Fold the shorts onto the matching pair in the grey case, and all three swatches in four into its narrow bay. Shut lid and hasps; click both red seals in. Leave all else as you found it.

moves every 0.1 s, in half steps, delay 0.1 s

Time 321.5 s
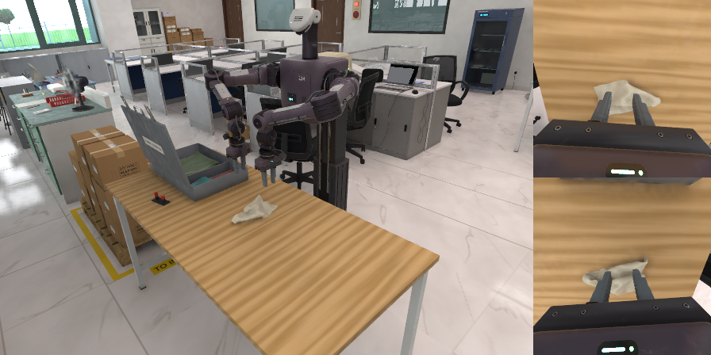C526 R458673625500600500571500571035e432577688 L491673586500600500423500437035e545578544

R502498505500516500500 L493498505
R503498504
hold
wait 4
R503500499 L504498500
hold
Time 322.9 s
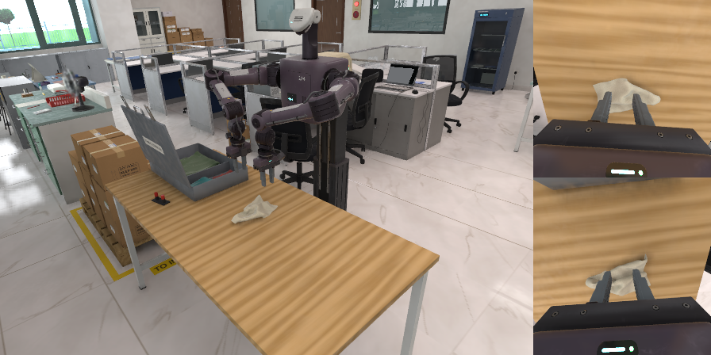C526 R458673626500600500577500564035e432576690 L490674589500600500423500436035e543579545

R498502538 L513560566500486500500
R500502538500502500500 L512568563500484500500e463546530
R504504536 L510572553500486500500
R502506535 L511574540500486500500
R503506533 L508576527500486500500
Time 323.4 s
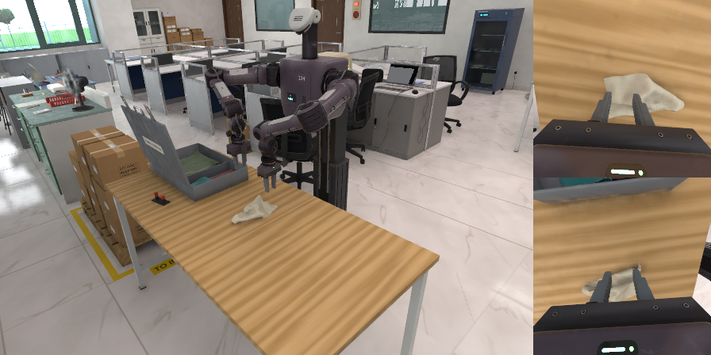C526 R458674636500600500578500563035e432577698 L493691605500600500431500427035e534591552

R504508531 L505578516500488500500
R505512530 L504578509500492500500
R505512525 L504566502e498532517
R506510519 L503550499e498522512
R503506511 L503526499e499512506
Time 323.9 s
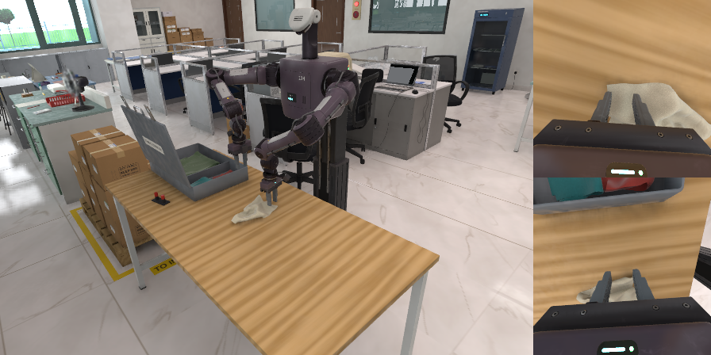C526 R458677644500600500578500563035e432578706 L494712609501600500438500421035e532604559

L503508499e500502500
hold
hold
hold
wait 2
L502502501
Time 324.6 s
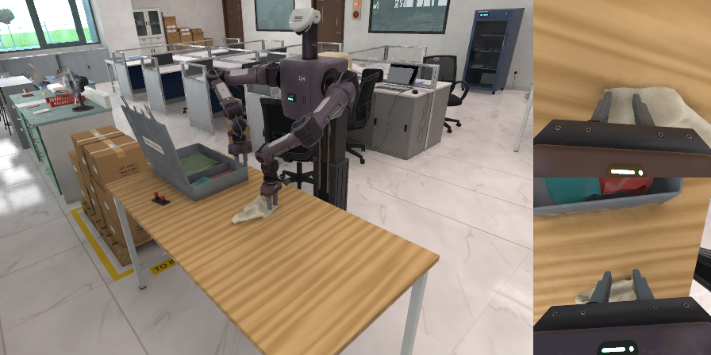C526 R458678646500600500578500563035e432579707 L494716609501600500438500421035e532606560

L502506501
L504506500
L503506499
L503506499
L503506499
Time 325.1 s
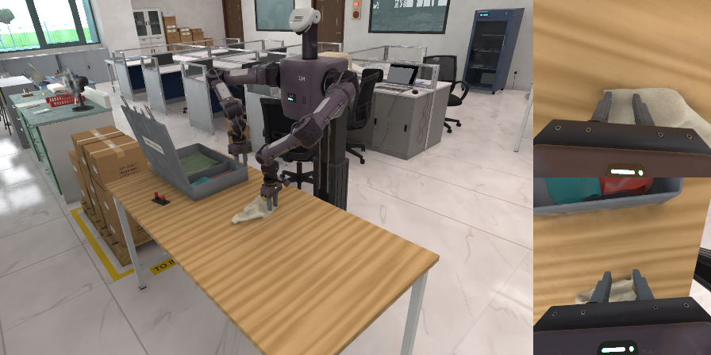C526 R458678646500600500578500563035e432579707 L494718609501600500438500421035e532607560

L503506499
R503500499
hold
L503504499
hold
L503504499502498501494
hold
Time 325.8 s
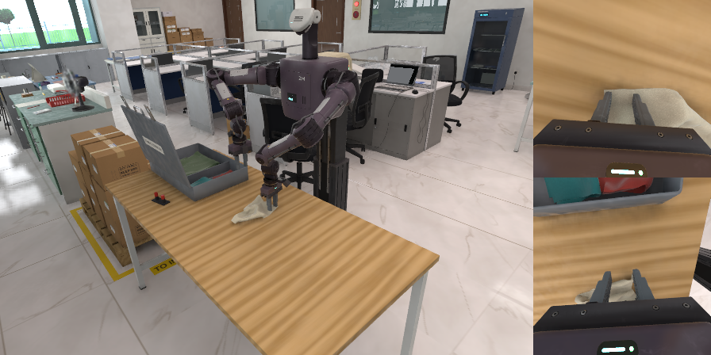C526 R458678646500600500578500563035e432579707 L494718609500600500438500421035e532607560

L503504499500500500500
hold
hold
hold
L504506500500500500495
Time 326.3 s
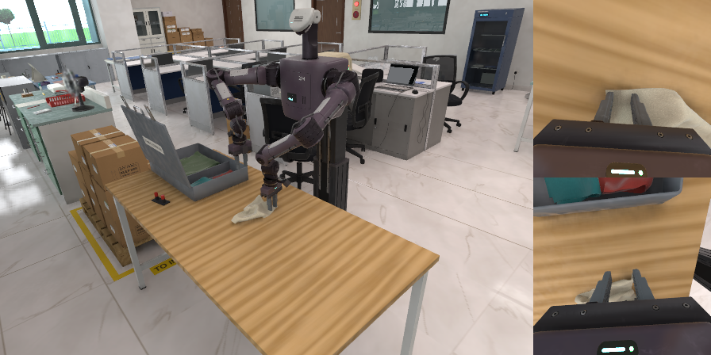C526 R458678646500600500578500563035e432579707 L494718609500600500438500421029e532607560

hold
L504504500
hold
L504506500501500498494
hold
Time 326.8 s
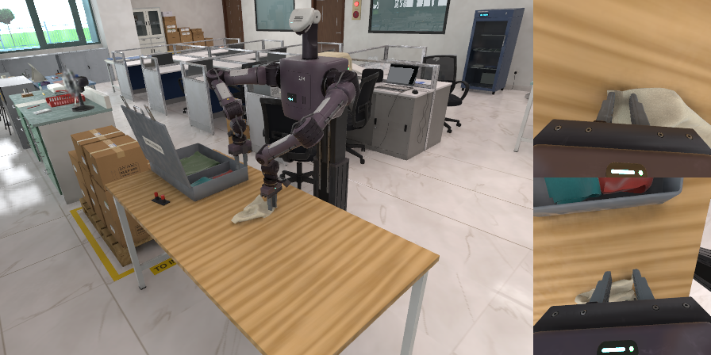C526 R458678646500600500578500563035e432579707 L493718609500600500438500421019e532607560

hold
L504504500
L504504500500500500495
hold
L504506500
hold
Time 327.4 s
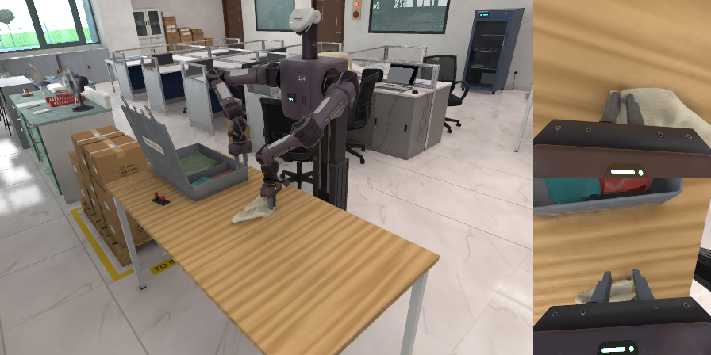C526 R458678646500600500578500563035e432579707 L493717609500600500438500421014e532607560

L504506500502500501496
hold
L506506501
hold
L506506501501500498497
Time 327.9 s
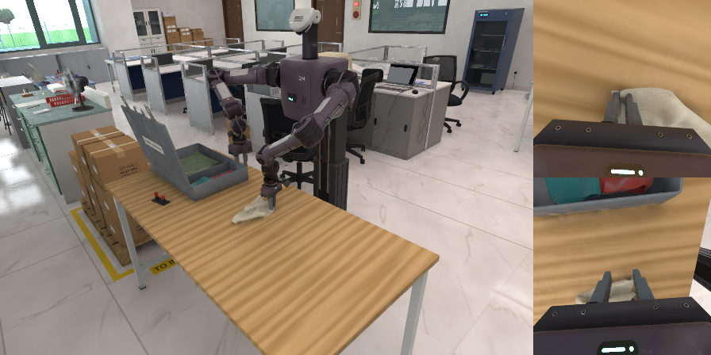C526 R458678646500600500578500563035e432579707 L493717609499600500438500421010e532607560

hold
hold
L504506500
L504506500500500500495
hold
hold
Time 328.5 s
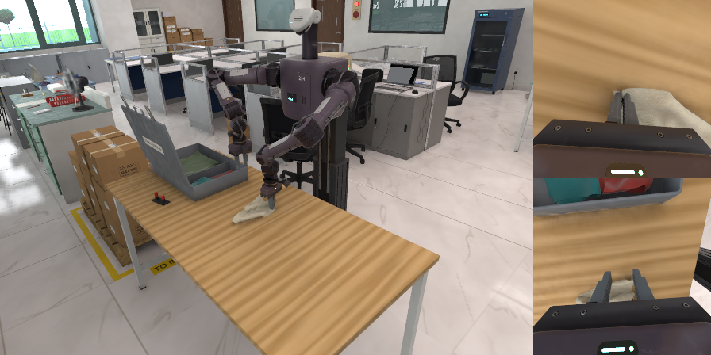C526 R458678646500600500578500563035e432579707 L493718609500600500438500421003e532607560

hold
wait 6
R506502497 L512498495
R514506491e499496477 L517490489499502497500
R518508487e499502472 L520480483498504499500
R522508484500498500500e499506472 L525476479500506500500
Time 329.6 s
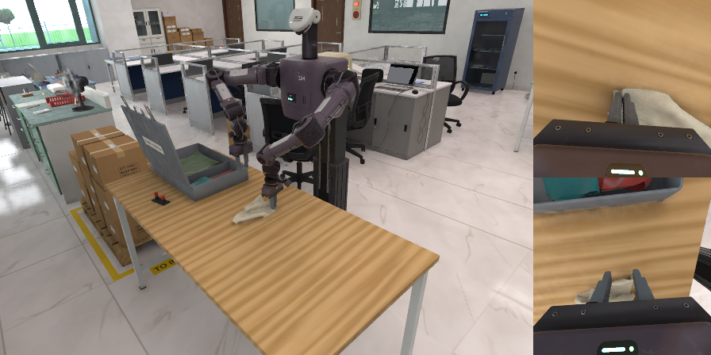C526 R460679644500600500578500563035e432578705 L495716607501600500437500422003e533606559

R524510485 L529482475500506500500
R520508483500500500500 L529492475500508500500
R519508485 L529498475500508500500
R519508485 L528498472500506500500
R517508484 L528498472500506500500
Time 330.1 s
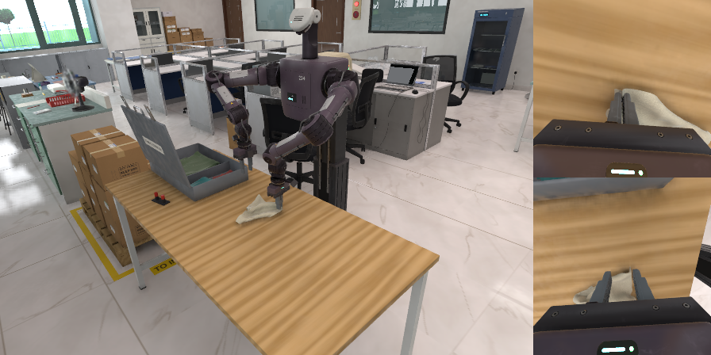C526 R465682640500600500577500563035e432581698 L503713600500600500432500426003e539602552

R517506484 L528500472500508500500
R519506485 L529500470500508500500
R519506485 L529500470500508500500
R517506484 L529498470500508500500e523482483
R516506486 L532498469500508500500
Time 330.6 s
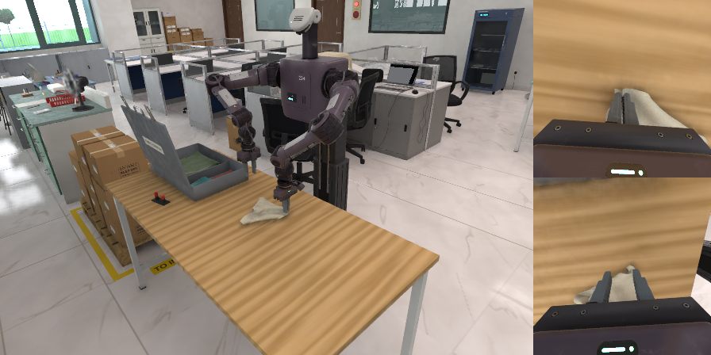C526 R469684635500600500577500563035e432583691 L510713592501600500427500431003e547599547

R516506488 L530498469500506500500
R514504487 L530500469500506500500e540496485
R513502489 L526500473500506500500e541502488
R509502491 L520500479500504500500e532504492
L510498490
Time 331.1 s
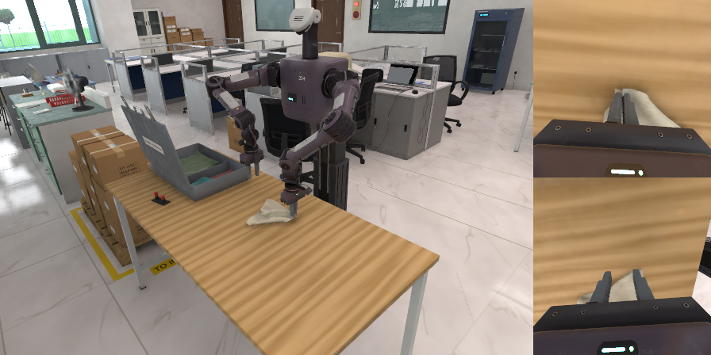C526 R473685632500600500577500563035e433585686 L518713583501600500423501436003e557596542

L503498499500502500500
hold
R501498503
hold
hold
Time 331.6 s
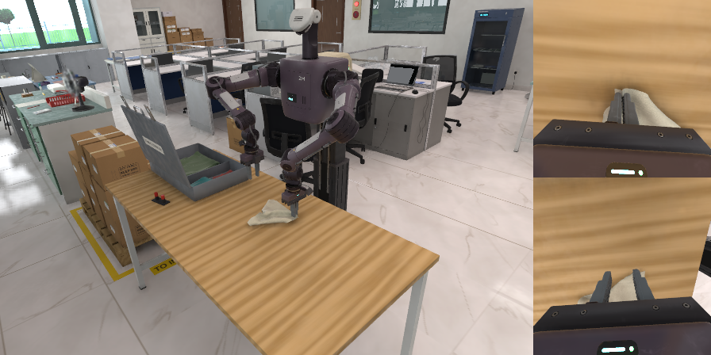C526 R473685631500600500577500563035e433585685 L518713583501600500423501436003e559596541

R510500498500492500500
R518504496500484500500
R526506493500476500500
R532508492500470500500
R532510492500468500500e510500464
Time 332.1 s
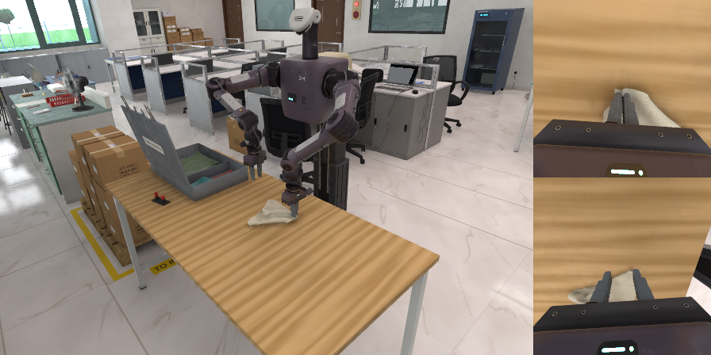C526 R477686630500600500568500574035e434586682 L518713583501600500423501436003e559596541

R532510492500468500500
R530510491500468500500
R529512493500468500500
R526514493500468500500
R524514493500468500500
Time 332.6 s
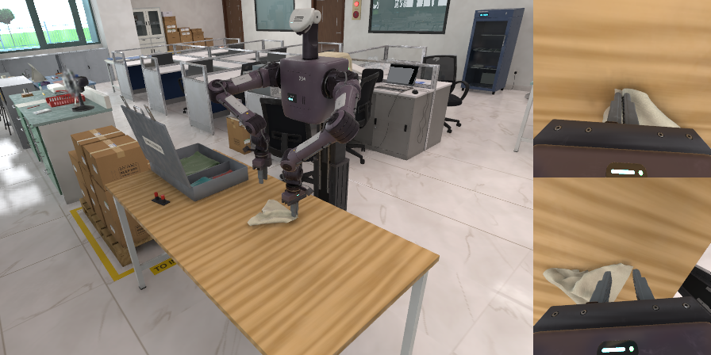C526 R485690627500600501542499591035e437587672 L518713583501600500423501436003e559596541

R523516494498468499500
R523516494498468499500
R521516495500468500500
R518516496500468500500
R516518495500468500500
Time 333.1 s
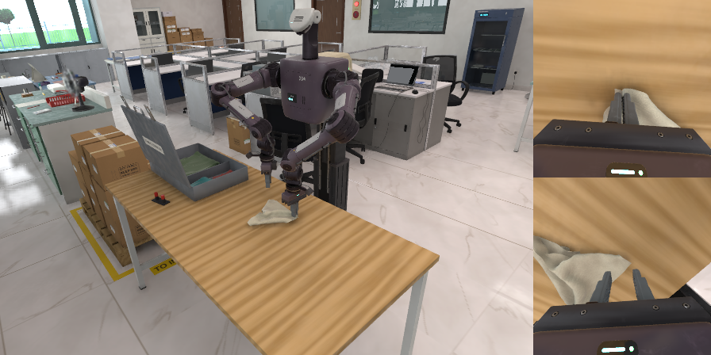C526 R491695625500600501512499599035e440589666 L518713583501600500423501436003e559596541

R515518497499470502500e512500477
R515518497498470499500
R514518496498468499500
R510520498500468500500
R508520498500468500500
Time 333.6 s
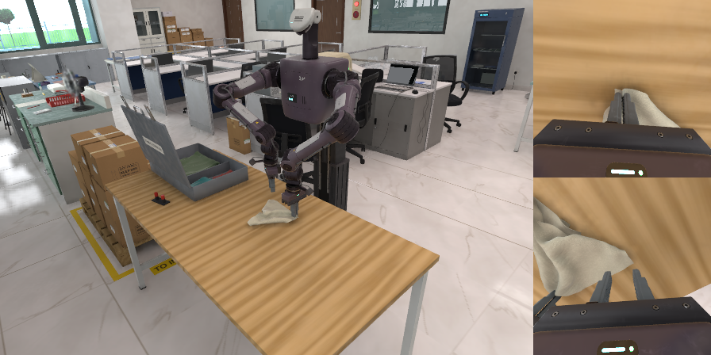C526 R495700623500600500481500598035e444591660 L518713583501600500423501436003e559596541

R507520499500468500500
R505520498500468500500
R505520498500468500500
R504522500498468499500
R503526499498468499500
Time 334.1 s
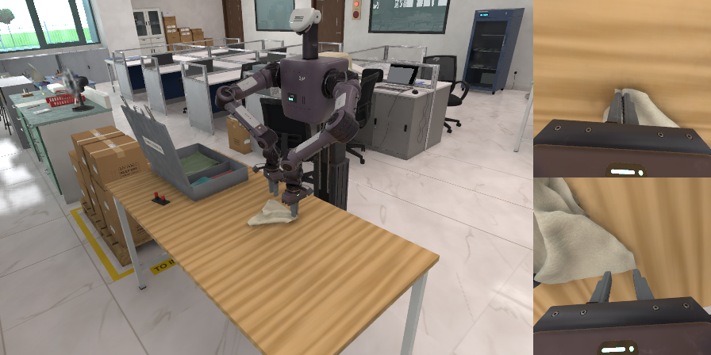C526 R497706622500600501452499588035e447592656 L518713582501600500423501436003e559596541

R502532501499470502500
R502538501499480502500e508532502
R501536503e505540512
R500522504500498500500e503520506
hold
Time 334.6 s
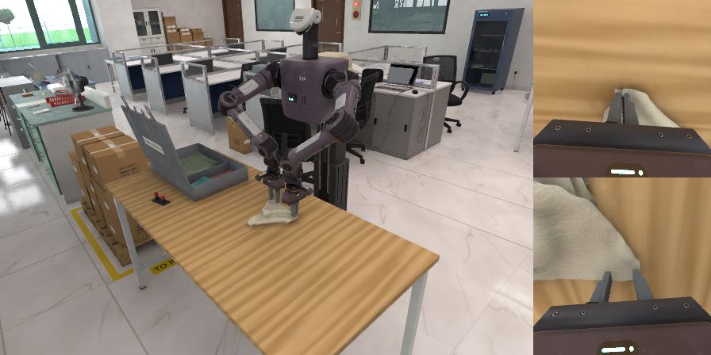C526 R497715622500600500437499577035e450598655 L518713582501600500423501436003e559596541

hold
hold
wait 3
R498498504
hold
hold
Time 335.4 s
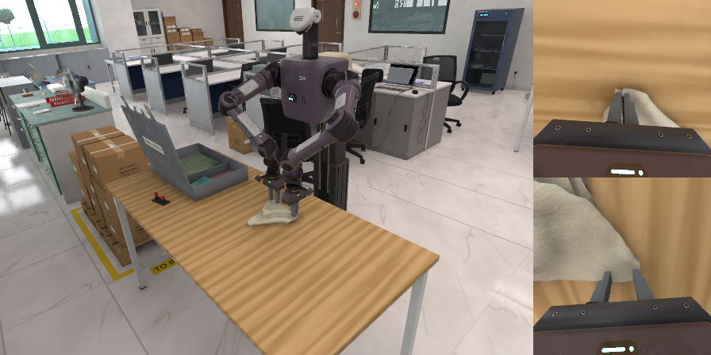C526 R497716622500600500436500577035e450599655 L518713582501600500423501436003e559596541

hold
R499500502
R499502502
R501504503
hold
R501502503
hold
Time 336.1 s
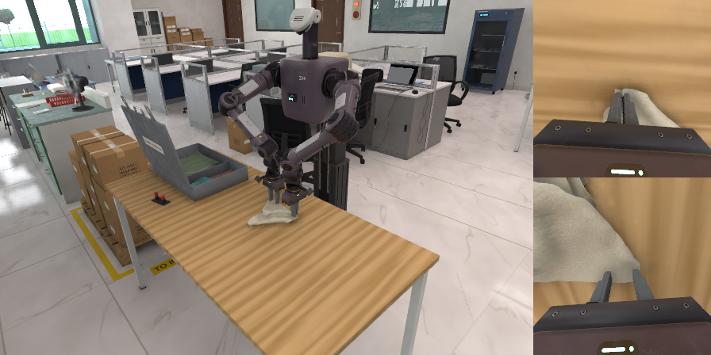C526 R496716622500600500436499577035e450599655 L518713582501600500423501436003e559596541

R501502503
R501502503
R501502503
R501502503
R501502503
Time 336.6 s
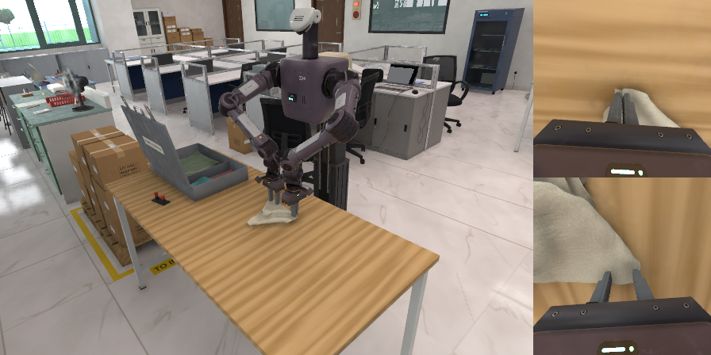C526 R496717622500600500436499577035e450600655 L518713582501600500423501436003e559596541

R501502503
R499502502500500500493
R499502502
R501504503
hold
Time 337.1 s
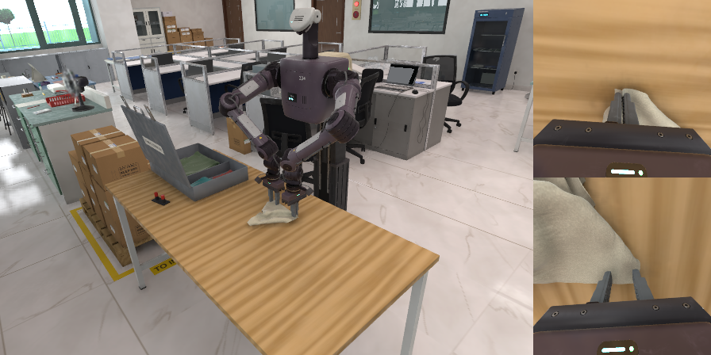C526 R496718622500600500436500577028e450600655 L518713583501600500423501436003e559596541

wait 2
R501506503500500500496
hold
R498504504
hold
R498504504500500500494
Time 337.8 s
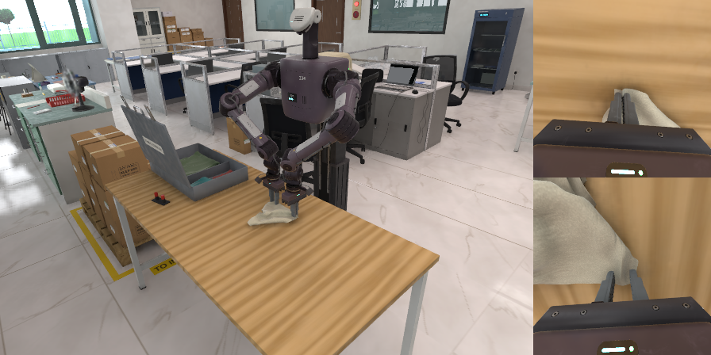C526 R497718622500600500436500577024e450600655 L518713583501600500423501436003e559596541

hold
hold
hold
R500506504500500500495
hold
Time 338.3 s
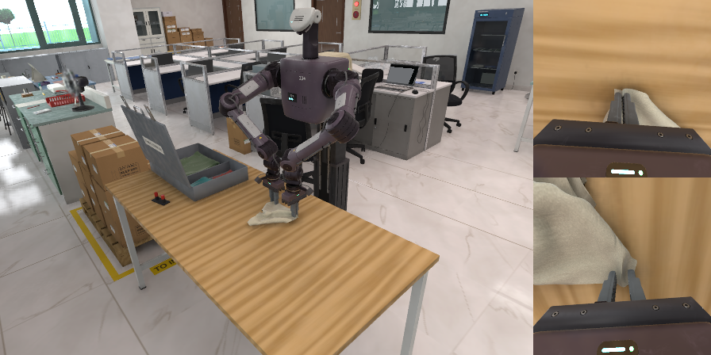C526 R497718622500600500436500577019e450600655 L518713583501600500423501436003e559596541

R498504504
hold
R500506504500500500495
hold
hold
hold
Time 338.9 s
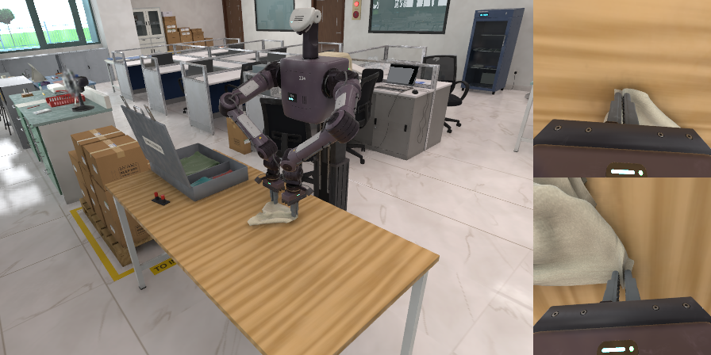C526 R497718621501600500436501577008e450600655 L518713583501600500423501436003e559596541

R497504505502500501497
hold
R497504505499500502505
R497506505
R497506505502502501495
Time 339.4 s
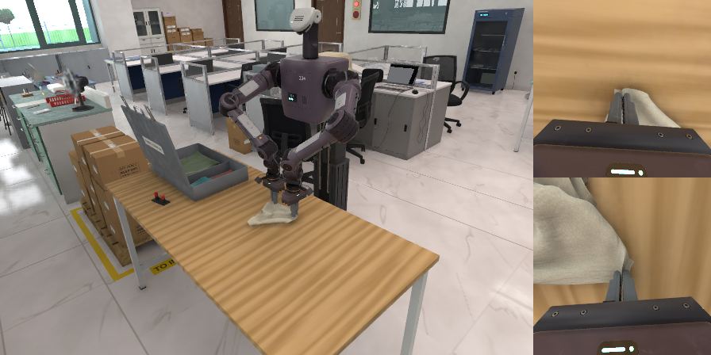C526 R497718621500600499436501577003e450600655 L518713583501600500423501436003e559596541

hold
hold
hold
hold
hold
hold
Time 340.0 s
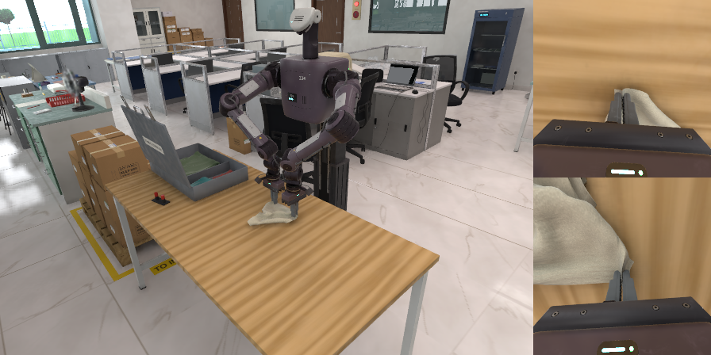C526 R497718621500600500437500577002e450600655 L518713583501600500423501436003e559596541

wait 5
R494490506 L503490499
R489476503 L501480498
R483458502 L499470497
R480446503 L496462498
R478444502 L494456494497500501500
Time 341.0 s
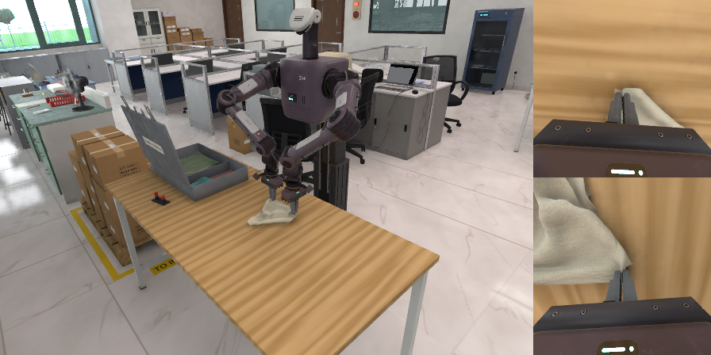C526 R495711621500600500437500577002e448597656 L518709582501600501423501436003e560594541

R476444499 L494456494
R474444498501500503500 L492454494
R472444497 L489452492
R469444495 L485448490
R469444495e487452511 L482446488
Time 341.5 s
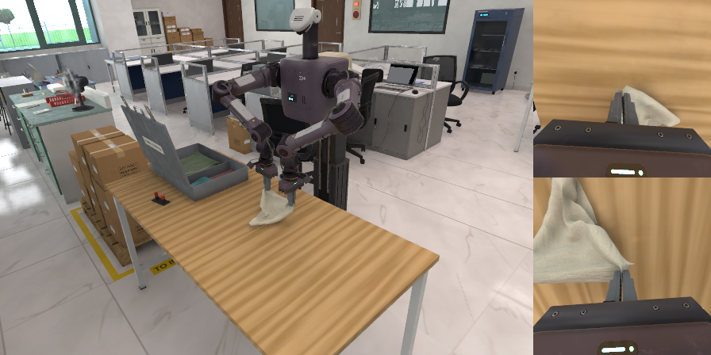C526 R488696618500600499437501577002e443586660 L515696581500600500423500436003e562588539

R467446494e489456512 L477446488e493468496
R465446493e490462515 L475446487e490464497
R463448494 L473446486
R464448492 L473448483
R462452491 L471450482
